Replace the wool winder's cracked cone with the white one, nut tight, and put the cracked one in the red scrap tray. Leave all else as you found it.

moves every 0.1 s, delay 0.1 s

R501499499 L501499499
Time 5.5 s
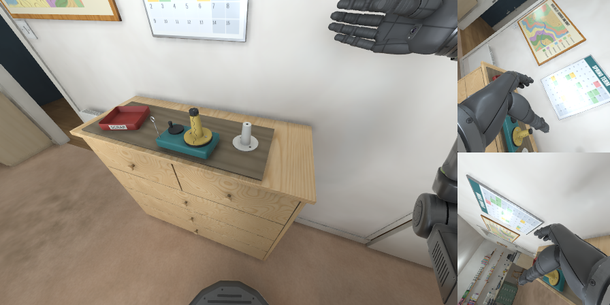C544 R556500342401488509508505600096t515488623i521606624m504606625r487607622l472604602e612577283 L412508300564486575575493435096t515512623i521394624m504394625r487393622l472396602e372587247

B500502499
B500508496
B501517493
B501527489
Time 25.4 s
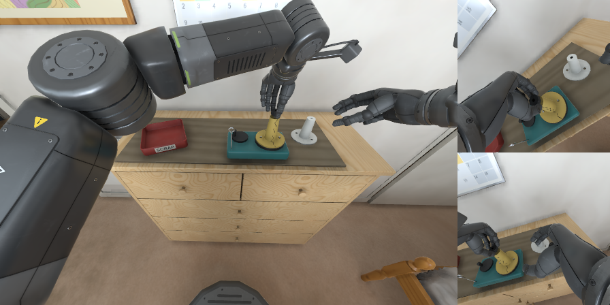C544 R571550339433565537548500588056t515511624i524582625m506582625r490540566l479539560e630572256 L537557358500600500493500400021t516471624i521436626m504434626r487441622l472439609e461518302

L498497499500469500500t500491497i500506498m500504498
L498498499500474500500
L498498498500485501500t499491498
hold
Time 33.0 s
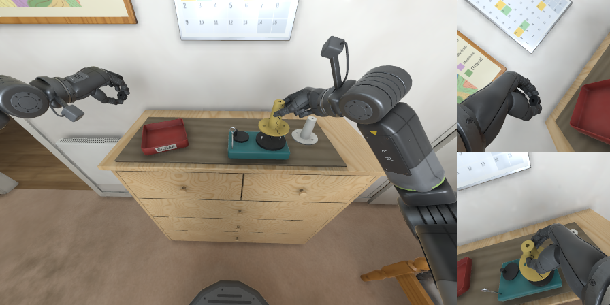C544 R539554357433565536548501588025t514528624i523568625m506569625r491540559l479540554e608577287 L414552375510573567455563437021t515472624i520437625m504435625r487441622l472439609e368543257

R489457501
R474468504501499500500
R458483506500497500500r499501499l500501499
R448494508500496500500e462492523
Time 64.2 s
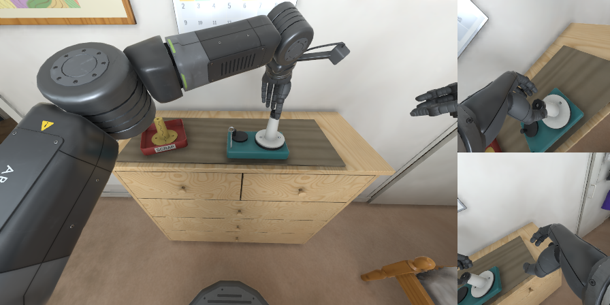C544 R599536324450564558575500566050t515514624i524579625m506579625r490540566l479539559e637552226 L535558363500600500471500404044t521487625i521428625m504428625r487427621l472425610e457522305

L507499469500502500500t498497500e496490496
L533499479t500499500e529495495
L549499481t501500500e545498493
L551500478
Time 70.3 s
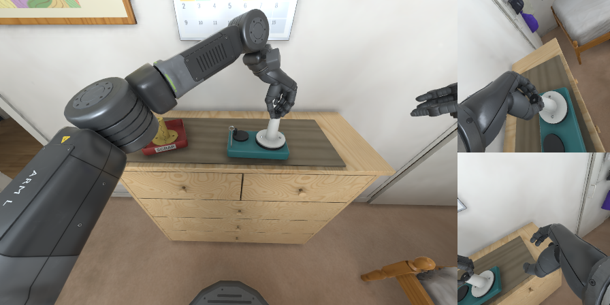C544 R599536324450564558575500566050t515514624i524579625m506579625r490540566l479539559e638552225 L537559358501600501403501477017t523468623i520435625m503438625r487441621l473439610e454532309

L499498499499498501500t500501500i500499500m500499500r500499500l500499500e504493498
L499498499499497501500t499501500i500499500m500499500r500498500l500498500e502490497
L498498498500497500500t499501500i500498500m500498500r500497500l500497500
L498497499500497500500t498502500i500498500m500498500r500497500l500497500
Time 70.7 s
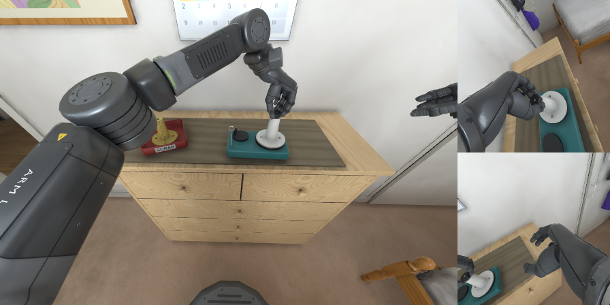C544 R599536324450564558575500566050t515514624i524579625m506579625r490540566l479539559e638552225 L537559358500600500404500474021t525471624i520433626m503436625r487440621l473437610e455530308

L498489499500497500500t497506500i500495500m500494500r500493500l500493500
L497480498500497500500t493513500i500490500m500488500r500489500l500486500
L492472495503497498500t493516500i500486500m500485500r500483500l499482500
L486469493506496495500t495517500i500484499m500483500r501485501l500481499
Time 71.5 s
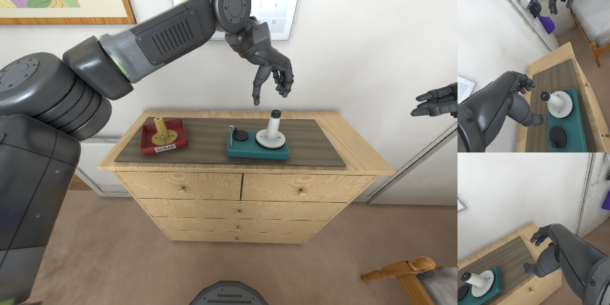C544 R599536324450564558575500566050t515514624i524579625m506579625r490540566l479539559e638552225 L528544356512598515407517466070t515496625i521411626m504411625r487411622l472408608e438524306

L470492486514498489500l500501500
L470492486514498489500
L470491486514498489500
L469491486514498488500l501501501
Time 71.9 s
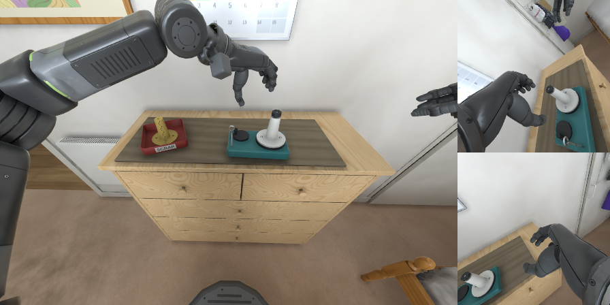C544 R599536324450564558575500566050t515514624i524579625m506579625r490540566l479539559e638552225 L516540351528588538414540469070t515496624i521411626m504411625r487410622l472409608e410528300

L469491487514498489500
L470493488513498489500l500501500
L475493489511499491500l499499500
L481495491509499493500
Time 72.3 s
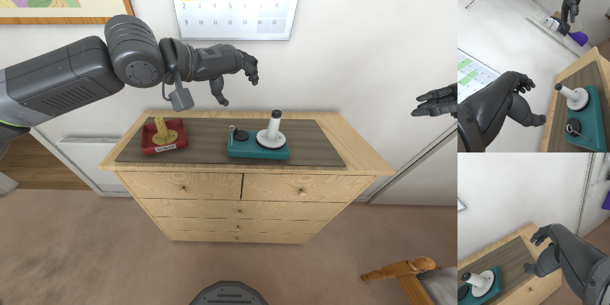C544 R600536324450564558575500566050t515514624i524579625m506579625r490540566l479539559e638552225 L506537347538576552421556475070t515496624i521411626m504411625r487410622l473411609e398533294

L489496495506500496500l500499500
L495499498
hold
hold
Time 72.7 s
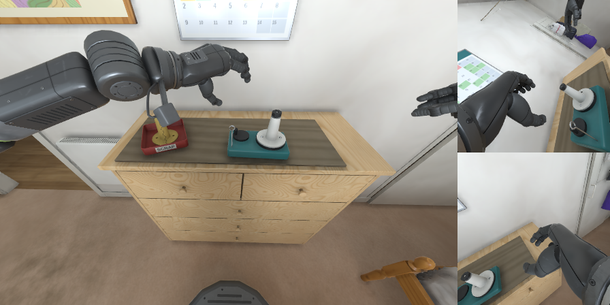C544 R600536324450564558575500566050t515514624i524579625m506579625r490540566l479539559e638552225 L502536346542571557424562479070t515496624i521411626m504411625r487410622l472409609e392537290

hold
hold
hold
L497499500
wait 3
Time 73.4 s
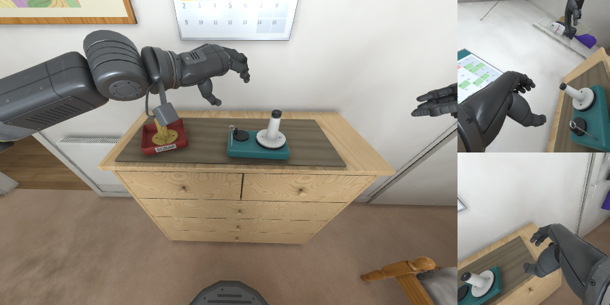C544 R600536324450564558575500566050t515514624i524579625m506579625r490540566l479539559e638552225 L502536346541571557424561479070t515496624i521411626m504411625r487410622l472409609e391537290

hold
hold
hold
hold
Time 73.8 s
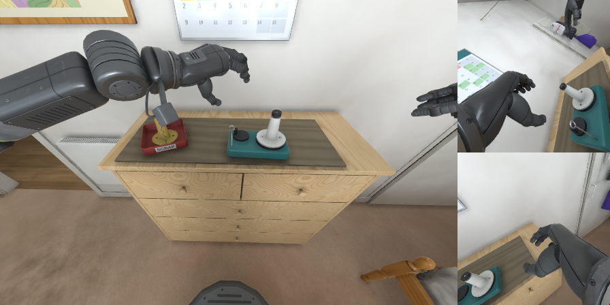C544 R600536324450564558575500566050t515514624i524579625m506579625r490540566l479539559e638552225 L502536346542571557424561479070t515496624i521411626m504411625r487410622l472409609e391537290

hold
L499499500
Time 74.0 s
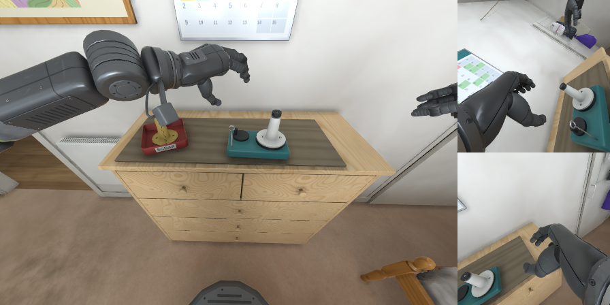C544 R600536324450564558575500566050t515514624i524579625m506579625r490540566l479539559e638552225 L502536346542571557424561479070t515496624i521411626m504411625r487410622l472409609e391537290

done
